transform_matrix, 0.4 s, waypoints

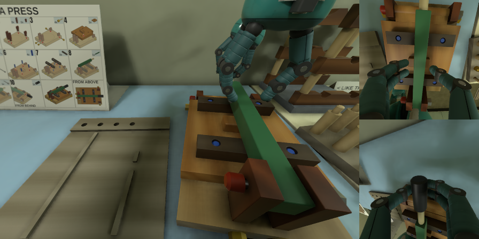R 599 -150 108, -7 37 -93, -11 -93 -36, 23, tips 0 -20 144, 12 20 145, -12 20 146. L 384 -122 146, 0 0 -100, -12 -99 0, 42, tips 0 30 146, 12 -29 147, -12 -29 147. Base. Head 0 40. Camera 193 0 243, 77 0 -64, 0 -100 0
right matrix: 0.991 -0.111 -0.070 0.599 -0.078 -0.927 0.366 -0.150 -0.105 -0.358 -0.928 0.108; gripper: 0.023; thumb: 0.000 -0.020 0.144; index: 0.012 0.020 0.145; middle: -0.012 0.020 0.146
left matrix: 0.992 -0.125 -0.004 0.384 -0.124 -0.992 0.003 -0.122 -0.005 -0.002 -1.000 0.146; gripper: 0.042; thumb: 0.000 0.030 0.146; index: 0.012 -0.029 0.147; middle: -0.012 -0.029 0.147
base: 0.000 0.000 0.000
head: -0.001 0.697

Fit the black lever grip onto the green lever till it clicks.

right matrix: 0.991 -0.111 -0.070 0.572 -0.078 -0.927 0.366 -0.149 -0.105 -0.358 -0.928 0.110; gripper: 0.008; thumb: 0.000 0.020 0.119; index: 0.012 -0.016 0.126; middle: -0.012 -0.018 0.125
left matrix: 0.991 -0.133 -0.004 0.383 -0.133 -0.991 0.002 -0.123 -0.005 -0.001 -1.000 0.119
head: 0.001 0.697
